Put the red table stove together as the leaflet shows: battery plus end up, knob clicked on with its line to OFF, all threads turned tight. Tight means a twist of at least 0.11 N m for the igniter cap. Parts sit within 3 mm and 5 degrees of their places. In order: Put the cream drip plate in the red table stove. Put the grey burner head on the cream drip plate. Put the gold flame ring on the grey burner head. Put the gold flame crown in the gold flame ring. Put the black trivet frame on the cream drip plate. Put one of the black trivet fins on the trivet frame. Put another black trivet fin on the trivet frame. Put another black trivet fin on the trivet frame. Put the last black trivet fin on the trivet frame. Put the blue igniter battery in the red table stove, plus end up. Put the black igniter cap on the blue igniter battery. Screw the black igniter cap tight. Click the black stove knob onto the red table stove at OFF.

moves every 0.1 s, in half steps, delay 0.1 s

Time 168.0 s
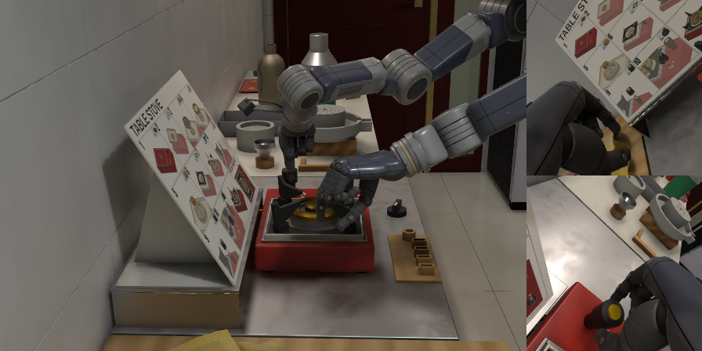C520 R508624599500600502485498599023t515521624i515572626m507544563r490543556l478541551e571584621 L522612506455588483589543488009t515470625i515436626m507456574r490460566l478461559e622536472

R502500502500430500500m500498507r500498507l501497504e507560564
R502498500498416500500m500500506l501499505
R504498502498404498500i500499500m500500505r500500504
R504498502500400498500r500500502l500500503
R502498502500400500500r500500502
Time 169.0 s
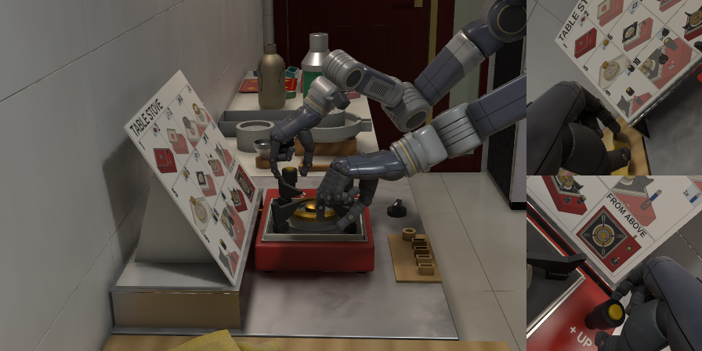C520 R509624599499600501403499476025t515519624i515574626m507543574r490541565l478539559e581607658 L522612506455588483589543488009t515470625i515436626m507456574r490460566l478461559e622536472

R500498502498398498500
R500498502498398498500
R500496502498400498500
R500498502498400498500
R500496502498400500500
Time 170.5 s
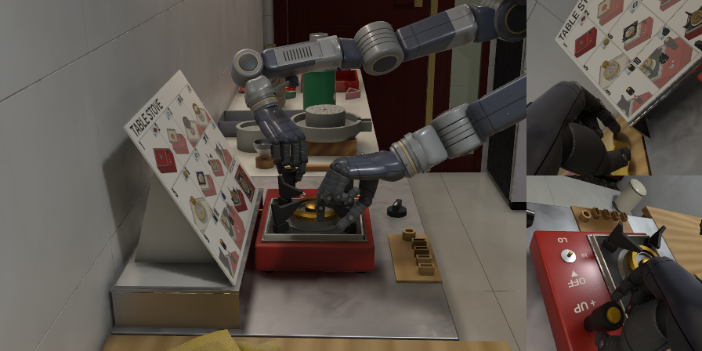C520 R508624599501600499561498420025t515519624i515574626m507543574r490540566l478540559e561568639 L522612506455588483589543488009t515470625i515436626m507456574r490460566l478461559e622536472

hold
R506498501t500503501i500495500
Rt500510501i500494500
Ri500494500
Rt500502500i500493500
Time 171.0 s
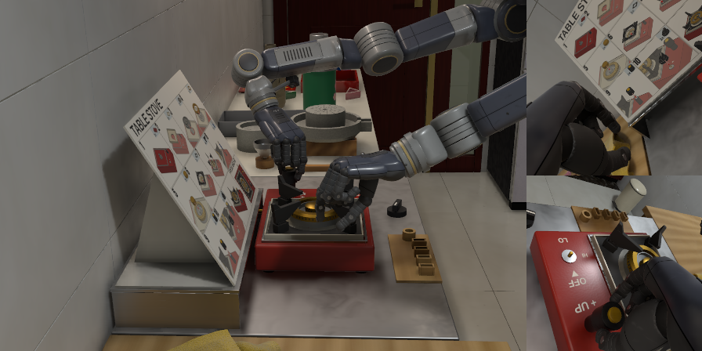C520 R508624599501600499560499420018t515523625i515570626m507543574r490540566l478540559e561568639 L522612506455588483589543488009t515470625i515436626m507456574r490460566l478461559e622536472

Rt501504498i501496499
Rt501509497i501491497m500500498r500500498l501500498
Rt502515496i502487496m500500497r500500497
Rt502515496m500500497r500500497l501500497
R504498502500502502500t501515497i502487497m500500497r500500497
R502498502500518500500m500500497r500500497l500500498
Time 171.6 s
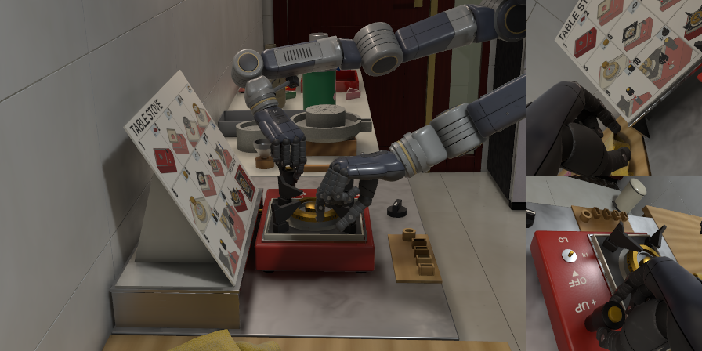C520 R508624599501600499560499420015t515525624i515567625m507543571r490540563l479540557e561568639 L522612506455588483589543488009t515470625i515436626m507456574r490460566l478461559e622536472

R502500502500538500500m500500497r500500497l500500498
R502500502500548502500t501515496m500500497r500500497l500501498e518568573
R502498502500550502500
R502500502500562500500m500500497r500501497l500501498
R502500502500580500500
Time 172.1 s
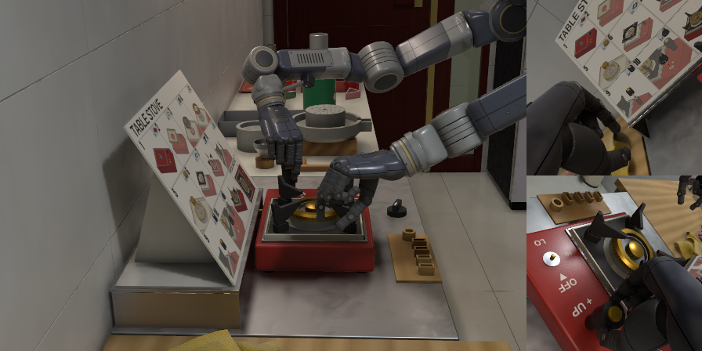C520 R508624599500600500526500404015t515526624i515567625m507543566r490540559l479541554e567586657 L522612506455588483589543488009t515470625i515436626m507456574r490460566l478461559e622536472

R504500502500594502500
R504500502500602502500t502514497i502486496m500501498r500501499l500501498
R502500502500604502500e544552526
R502500502500604500500
R504500502500604500500t502513497m500501499r499502499
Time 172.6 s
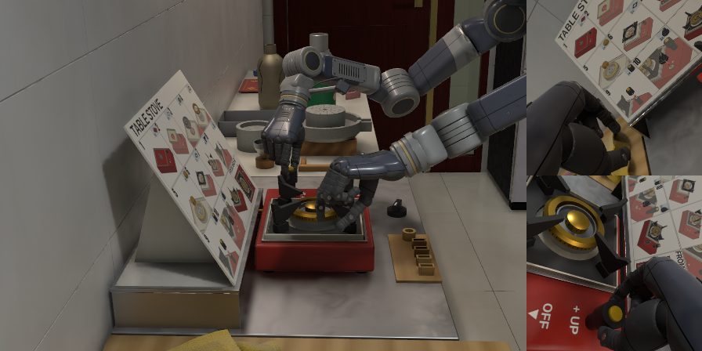C520 R508624599499600500441499420015t514526624i515568625m507544563r490541557l478542551e579603666 L522612506455588483589543488009t515470625i515436626m507456574r490460566l478461559e622536472

R504500502500604502500
R502500502500604502500
R502500502502606500500
R502500502502606500500
R502500502502606500500e470470424
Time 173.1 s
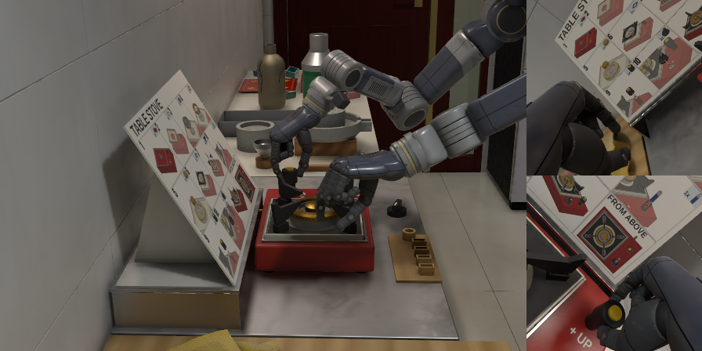C520 R508624599499600500400499494015t515526624i515568625m507545562r490543556l478542551e580606657 L522612506455588483589543488009t515470625i515436626m507456574r490460566l478461559e622536472

R504498502502606500500
R502498502502606502500
R502498502502602502500
R504498502500598502500
R504498502500586502500
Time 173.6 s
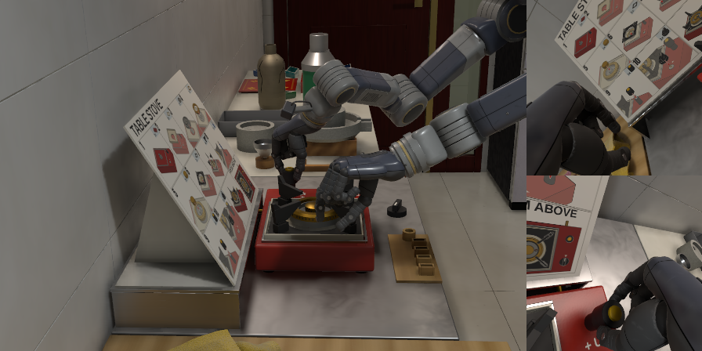C520 R508624599499600502447498585016t515526624i516568625m507545562r490543556l478542551e573593630 L522612506455588483589543488009t515470625i515436626m507456574r490460566l478461559e622536472

R504498502500562500500
R504498502500544500500
R504498502500538500500
R502498502500536500500
R502498502498536502500
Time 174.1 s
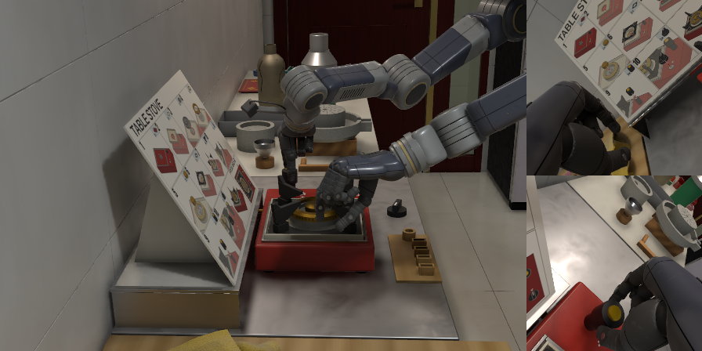C520 R508624599500600503497497600016t516526624i516568625m507545562r490543556l478542551e571578617 L522612506455588483589543488009t515470625i515436626m507456574r490460566l478461559e622536472

R504498502498526502500
hold
hold
hold
Rt501509498i501490498
R504496502500496500500t500502500i500498500
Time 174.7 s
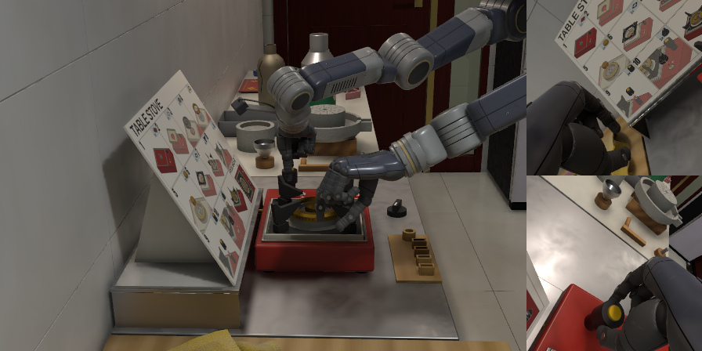C520 R508624599500600503512497599016t516526624i516568625m507545562r490543556l478542551e571570613 L522612506455588483589543488009t515470625i515436626m507456574r490460566l478461559e622536472

R502498502500486500500t500499500i500501500
R502500504498472500500t500497500i500502500
R502500504498456500500t499496500i500502500
R502500504498442500500t499494500i500504500m500500501r500499501l500500501e501572558
R502500504500436498500i500504500m500499505r500498504l500498504
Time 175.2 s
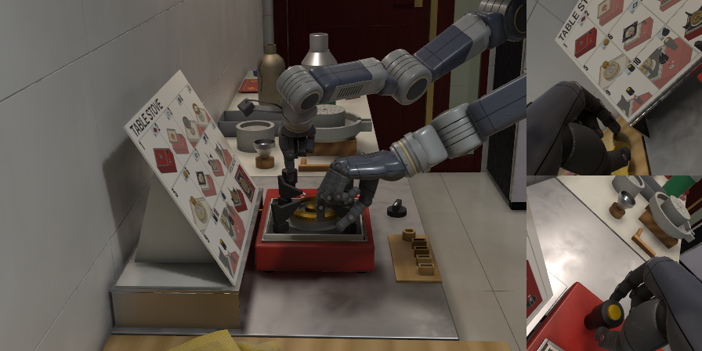C520 R508624599500600502487498599021t516523625i515572626m507545562r490543556l478542551e571586623 L522612506455588483589543488009t515470625i515436626m507456574r490460566l478461559e622536472

R502500504500424498500m500498507r500499503l500499503
R502500502500410500500m499498508r500499506l500499504
R504500502498402500500m499500506l500500503
R504498500498398498500m500500504r500500504l500500503
R502496502500398500500m500501503r500500502l501500502e521534585
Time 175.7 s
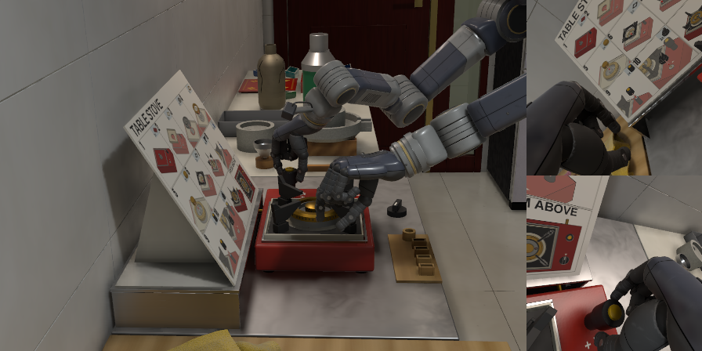C520 R508625599499600502420498559026t515519625i515575626m506543572r490541563l478540556e576602644 L522612506455588483589543488009t515470625i515436626m507456574r490460566l478461559e622536472

R502498502500400500500r500500502
R502500502498400498500m500500501l501500501
R502498500498398498500r500500502
R500496502498398500500r500499501l500499501e507498556
R500498502498400500500
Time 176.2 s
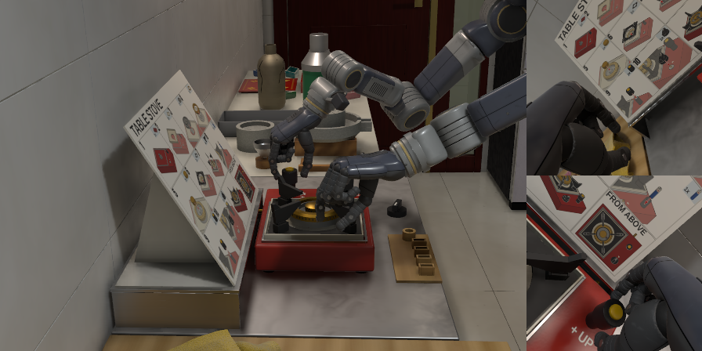C520 R509624599499600501405499469026t515519625i515575626m506543574r490541566l478540558e581606662 L522612506455588483589543488009t515470625i515436626m507456574r490460566l478461559e622536472

R500498504498400498500
R500498502498400498500l501500501
R500498502498398498500l501500501
R500498502498398498500
R500496502498402500500
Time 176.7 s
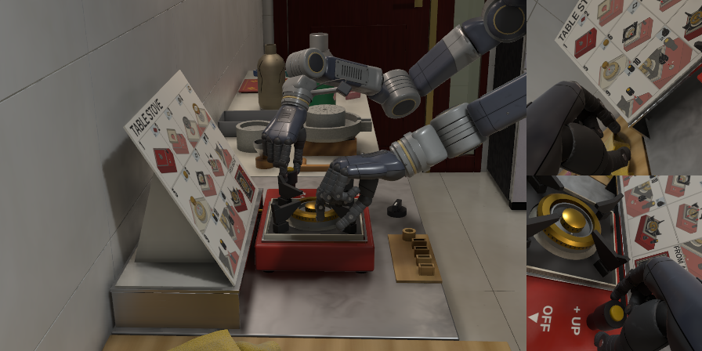C520 R509625599500600500469500405026t515519625i515575626m506543574r490540566l479539559e573596664 L522612506455588483589543488009t515470625i515436626m507456574r490460566l478461559e622536472

R502496500498408500500
R502496500498420500500
R502498502500436500500
R502498502500448500500
R504498504500452500500
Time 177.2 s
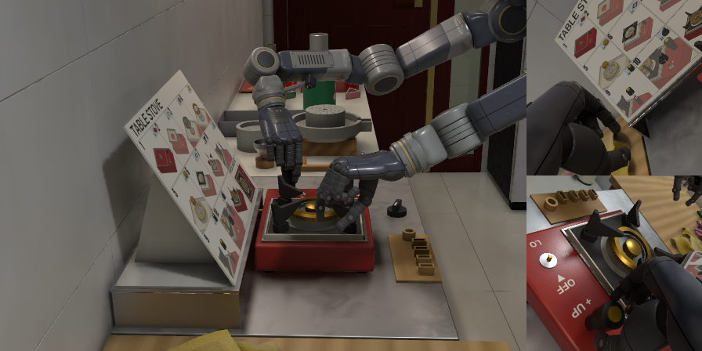C520 R508624599501600499541499409026t515519625i515575626m506543574r490540566l479539560e562577649 L522612506455588483589543488009t515470625i515436626m507456574r490460566l478461559e622536472

R506498503500460502500
R506498503500480502500
hold
R504500506500500500500
hold
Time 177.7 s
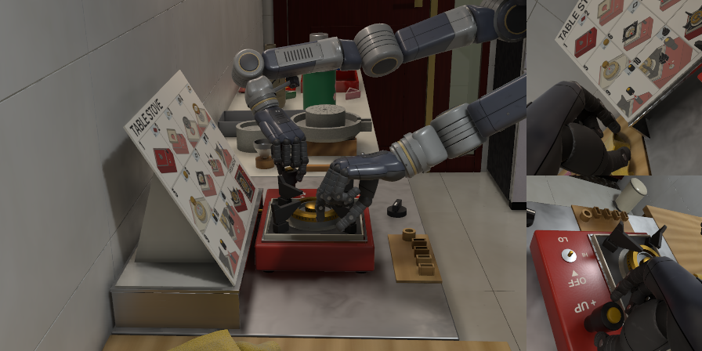C520 R508624599501600499561499420026t515519625i515575626m506543574r490540566l479539560e561569640 L522612506455588483589543488009t515470625i515436626m507456574r490460566l478461559e622536472

hold
Rt500507500i499494500
Rt500511500
Rt500505500i500493500
Rt500501499i500497499
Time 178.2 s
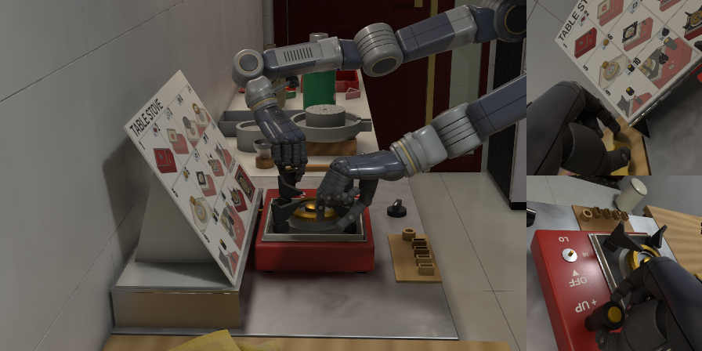C520 R508624599501600499561499421019t515523625i515571626m506543574r490540566l479539560e561569640 L522612506455588483589543488009t515470625i515436626m507456574r490460566l478461559e622536472

Rt501505498i501493498m500500499l500500499
Rt501511497i501489497m500500497r500500497l500500497
Rt501515497i502486497
Rm500500497r500500497
R504498502500508500500i502487497m500500497r500500497l501501498
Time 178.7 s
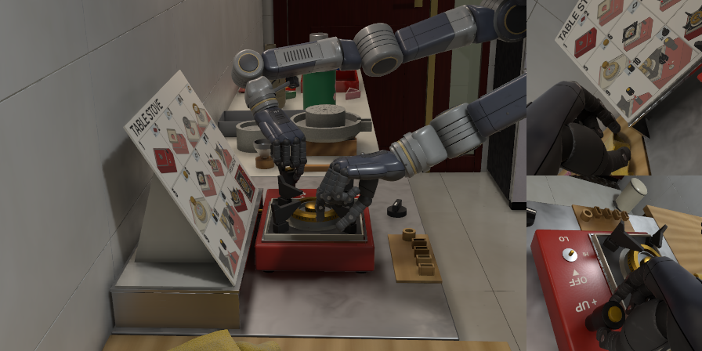C520 R508624599501600499561499420016t515525624i515567625m506543571r490540563l479539557e561569640 L522612506455588483589543488009t515470625i515436626m507456574r490460566l478461559e622536472

R502500502500526500500m500500497l501501498
R502500502500540500500m500500497r500500497l501501498
R502500502500548500500m500500497r500501497l500500498e520558567
R502500502500552500500
R504500502500568502500t502514496m500500497r500501497l500500498
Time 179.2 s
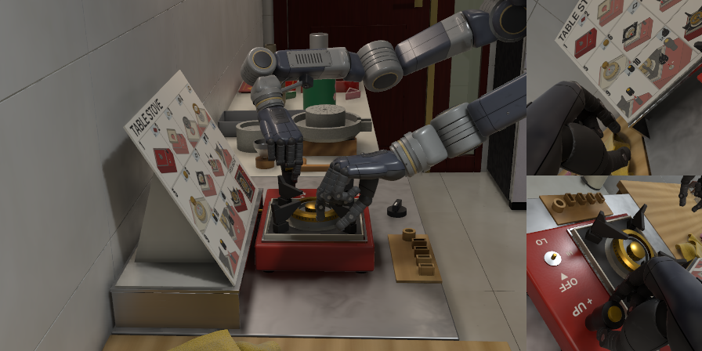C520 R508624599501600500529499404016t515525624i516567625m507543566r490540559l479540554e565583656 L522612506455588483589543488009t515470625i515436626m507456574r490460566l478461559e622536472

R502500502500586502500
R502500502500596500500
R504500502500602500500t502514497m500501498r500501499l500501499
R504500502500604502500
R504500502500604502500
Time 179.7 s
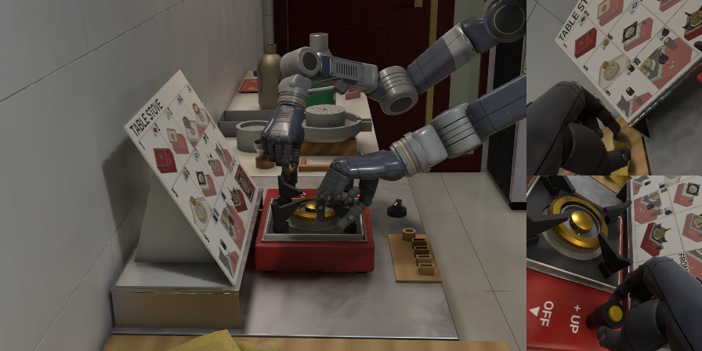C520 R508624599500600500452500412015t515526624i516568626m507544563r490541557l478541552e575598666 L522612506455588483589543488009t515470625i515436626m507456574r490460566l478461559e622536472

R504500502500604500500t502513497r500501499
R504500502500606500500
R502500500502606500500e490502455
R502500500502606500500
R502498502502606500500
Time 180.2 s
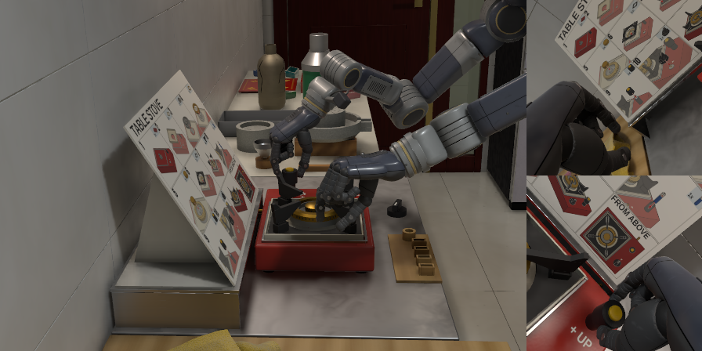C520 R508624599499600500400499500016t515526624i516568626m507545563r490542556l478542551e579605657 L522612506455588483589543488009t515470625i515436626m507456574r490460566l478461559e622536472

R502500502502606500500
R504500502504604500500
R504498502502604500500e472448408
R502498502502602502500
R502498502502598502500
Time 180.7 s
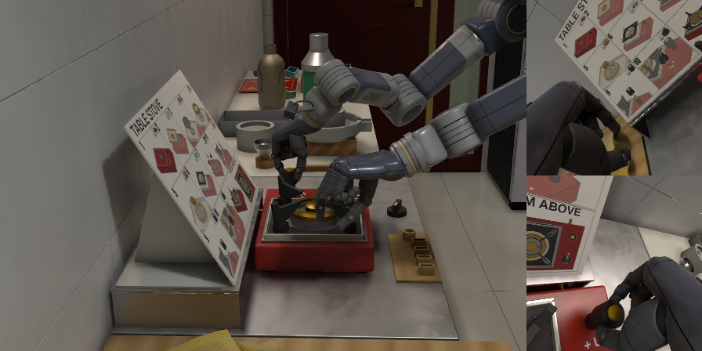C520 R508625599499600501436498577016t516526624i516568626m507545563r490542556l478542551e574597639 L522612506455588483589543488009t515470625i515436626m507456574r490460566l478461559e622536472

R504498502500580502500
R504498502500556500500
R504498502500542500500
R502498502500538500500
R502498502500536500500
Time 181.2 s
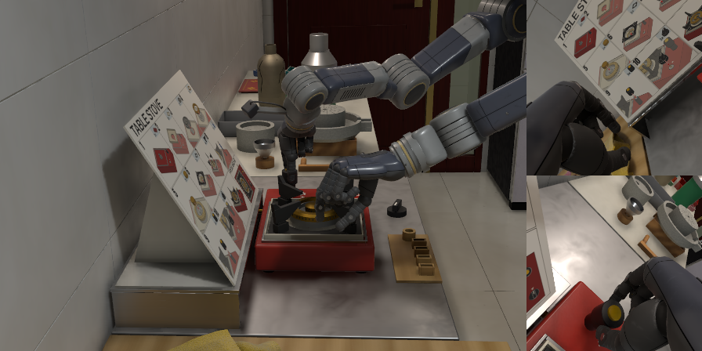C520 R508625599500600503496497600016t516526624i516568626m507544563r490542556l478542551e571580619 L522612506455588483589543488009t515470625i515436626m507456574r490460566l478461559e622536472

R504498502500532502500
R506498501500520502500
hold
R504498504
hold
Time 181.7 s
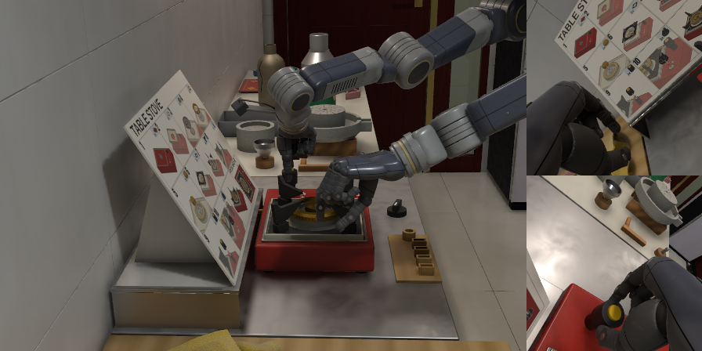C520 R508625599500600503512497599016t516526624i516568626m507545563r490542556l478542551e571570613 L522612506455588483589543488009t515470625i515436626m507456574r490460566l478461559e622536472

Rt500509498i501490497
Rt500503499i500497499
R504496502500496500500t500499500i500501500
R504496502500486500500t500498500i500502500
R504498504500472500500t500496500i500503500
R502500506500454500500t500495500i500504500m500500501r500500501
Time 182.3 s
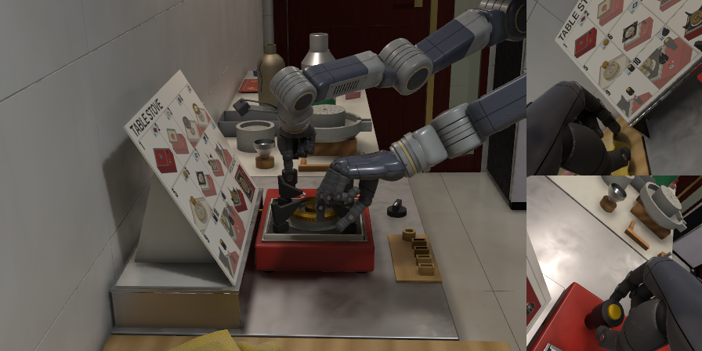C520 R508624599500600503500497600019t516524624i515572626m507544563r490542556l478542551e571578617 L522612506455588483589543488009t515470625i515436626m507456574r490460566l478461559e622536472

R502500504500442498500t499495500i500504500m500499505r500498503l500499504
R504500502500436498500i500502500m500498507r500498506l500499503
R502498502498424500500m500499507r500499504l501497504e508560574
R502498502498410500500m500500506r500500503l501499504
R504500502498400500500r500500502l501499504
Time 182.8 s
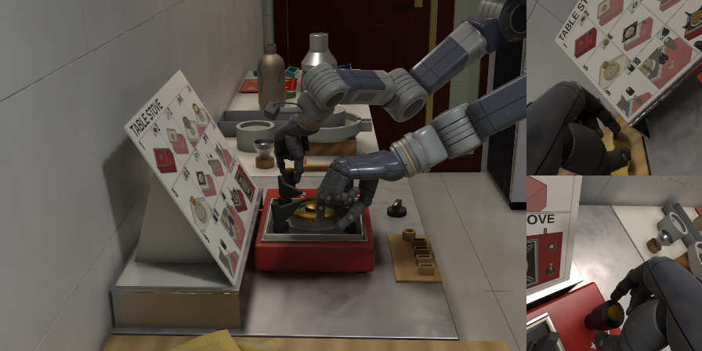C520 R508625599499600502445498584025t515519624i515575626m507543570r490540561l479539555e572593631 L522612506455588483589543488009t515470625i515436626m507456574r490460566l478461559e622536472

R504498502500398498500m500501503r500500502
R502498502500400500500r500500502l500500502e521534585
R502498500498400500500r500500502
R502498500498398498500r500500502
R502498502500398498500
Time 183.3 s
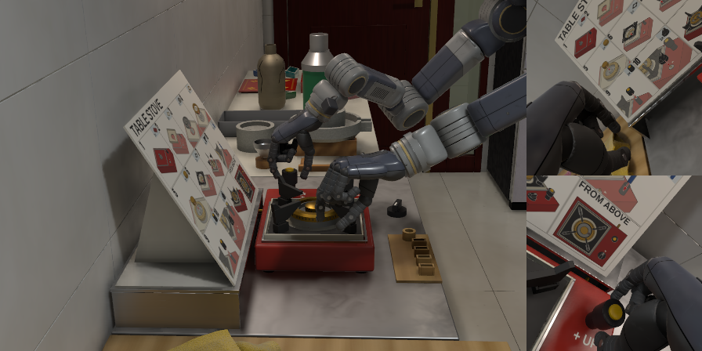C520 R509625599499600501400499495026t515519624i515575626m507544574r490540565l479539559e580605657 L522612506455588483589543488009t515470625i515436626m507456574r490460566l478461559e622536472

R502498502500400500500e507496556
R500498502498400500500
R498496504498400498500
R500498504498398498500
R500498502498398498500
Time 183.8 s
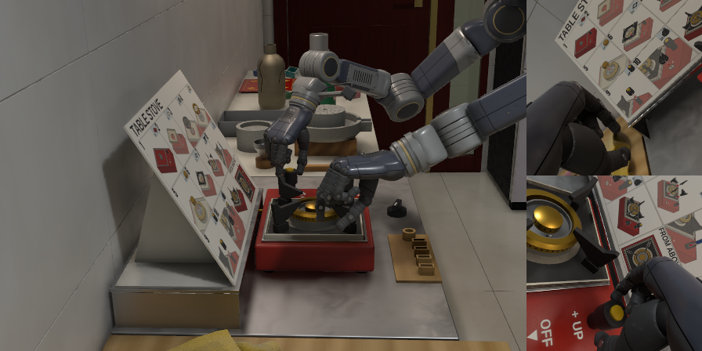C520 R509625599499600500445500416026t515519624i515575626m507544574r490540565l479539560e578601667 L522612506455588483589543488009t515470625i515436626m507456574r490460566l478461559e622536472

R500496500498400498500
R500496500498404498500
R502498502498408500500
R502496502498422500500
R502496502498438500500
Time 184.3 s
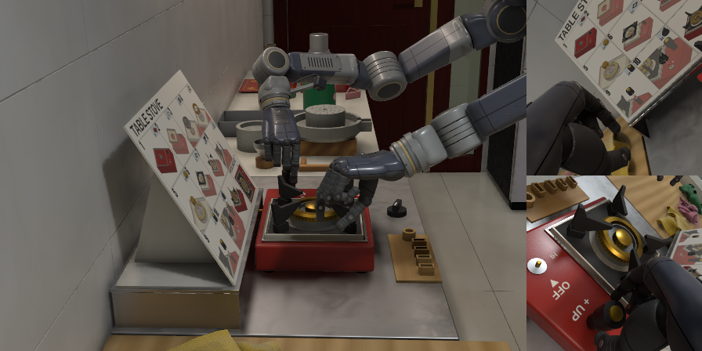C520 R508625599501600499527499404026t515519624i515575626m507544574r490540565l479539560e565584656 L522612506455588483589543488009t515470625i515436626m507456574r490460566l478461559e622536472

R502498502500450500500
R504500502500454500500
R506498503500460502500
R506498503500478502500
hold
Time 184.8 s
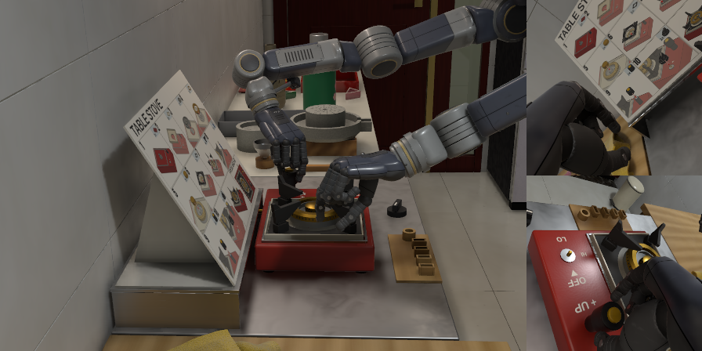C520 R508624599501600499560499420026t515519624i515575626m507544574r490540565l479539560e561570642 L522612506455588483589543488009t515470625i515436626m507456574r490460566l478461559e622536472

hold
hold
hold
Rt500502501i500497500
R506498501t500510501i500494500
Rt500510500i500494500
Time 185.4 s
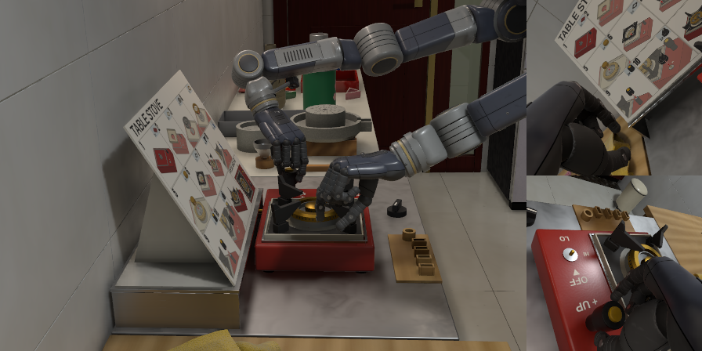C520 R508625599501600499561499421024t515520625i515573626m507544574r490540565l479539560e561569640 L522612506455588483589543488009t515470625i515436626m507456574r490460566l478461559e622536472

Rt500506500i500494500
Rt500503499i500498499
Rt500508498i500494498m500500499l500500499
Rt501514496i501489497m500500497r500500497l500500497
Rt502517496i502486497l501500497
R504498502500502500500i502487497m500500497
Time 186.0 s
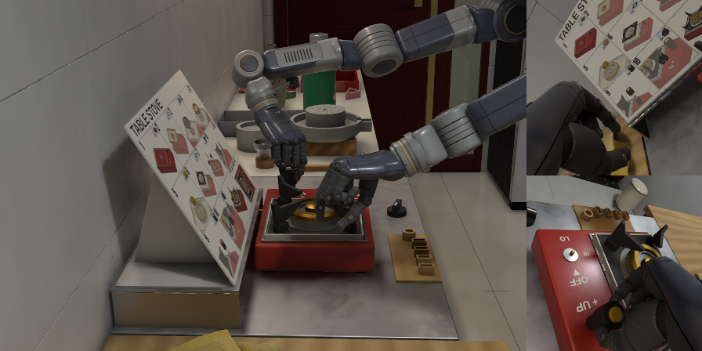C520 R508625599501600499561499421016t515525625i515568625m507544573r490540565l478539558e561569640 L522612506455588483589543488009t515470625i515436626m507456574r490460566l478461559e622536472

R502498500500516500500t501516496m500500497r500500497l501501498
R502498500500536500500m500500497l501501498
R502498502500548500500m500500497r499500497l500500498
R502498502500550500500m500500497r499500497l500500498e523556562
R502500502500558502500
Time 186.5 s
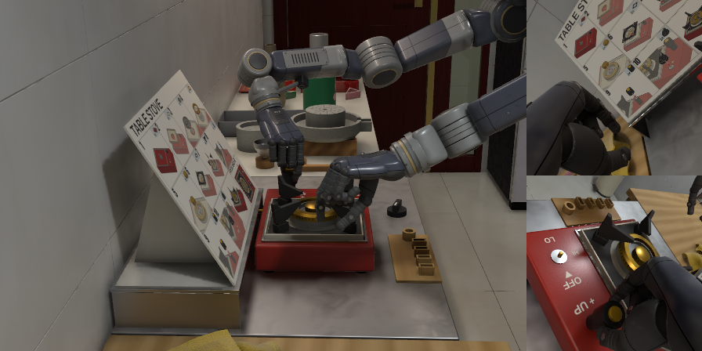C520 R508625599501600500537499407015t515526625i516568625m507544568r490540560l479540554e564582654 L522612506455588483589543488009t515470625i515436626m507456574r490460566l478461559e622536472

R502500502500576502500m500500497r500501498l500501498
R502498502500590502500e547568560
R502500502500598502500
R502500502498602502500m500501498r500501499l500501499
R502498502498604500500
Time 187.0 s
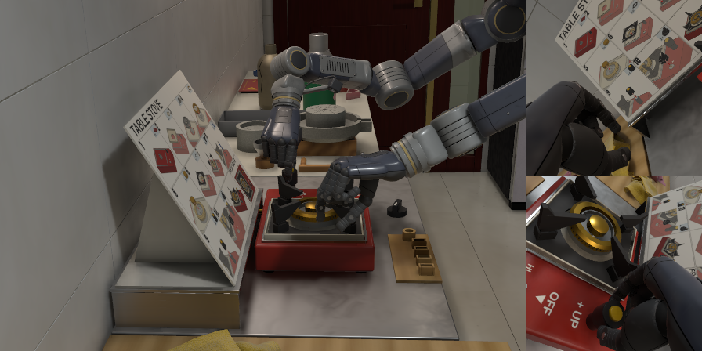C520 R508625599499600500470500405015t515526624i516568625m507544564r490541558l479541552e574596666 L522612506455588483589543488009t515470625i515436626m507456574r490460566l478461559e622536472

R502498502500604500500
R502500500502606500500r500501499
R502500502502610502500
R502498502500612502500e485496443
R502498502500610502500
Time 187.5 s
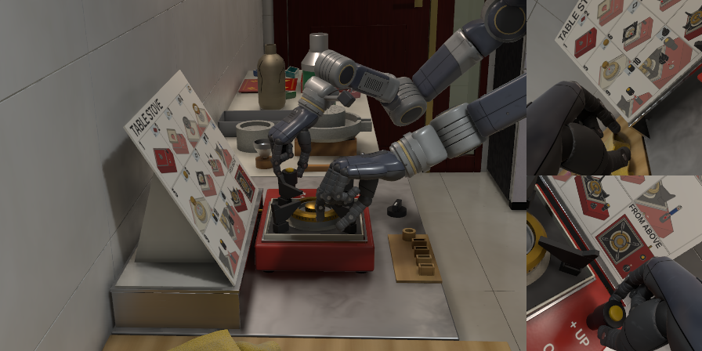C520 R508625599499600500404499472015t514527624i516568625m507545563r490542556l478542551e580605662 L522612506455588483589543488009t515470625i515436626m507456574r490460566l478461559e622536472

R502498504502610500500
R502498504502606500500
R504498502502570502500
hold
R504498504500504500500
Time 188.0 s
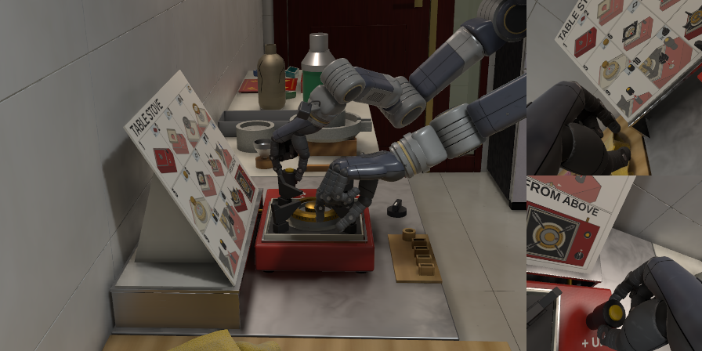C520 R508625599498600502419498558015t515527624i516569625m507545563r490542556l478542551e575600643 L522612506455588483589543488009t515470625i515436626m507456574r490460566l478461559e622536472

Rt503513496r499501499
Rt502511497i501488497
R502496504t500504499i500496499r500500499
R502496504500498498500t499499500i500501500r501499500
R502498504500486498500t499498500i500502500
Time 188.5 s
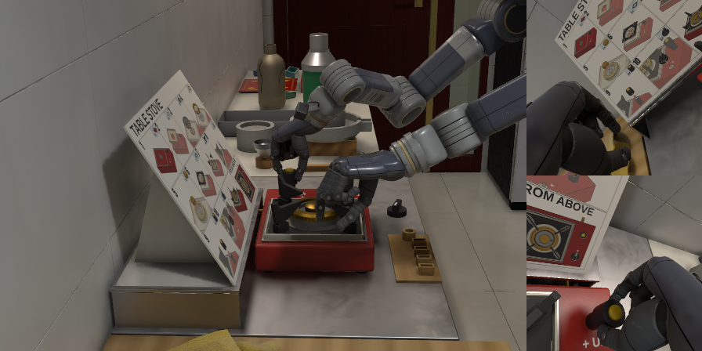C520 R508625599498600502420497560016t515526624i516569626m507545563r490543556l478542551e574599643 L522612506455588483589543488009t515470625i515436626m507456574r490460566l478461559e622536472

R502498504498472500500t499497500i500503500e503506530
R502500502498446500500t499496500i500504500
R502500502500422498500t500494500i500504500m500499505r499500503l500500502
R502500502500410498500i500502500m500498507r499499503l500499503
R502498502498410500500t501497500m500498508r500498507e520514567
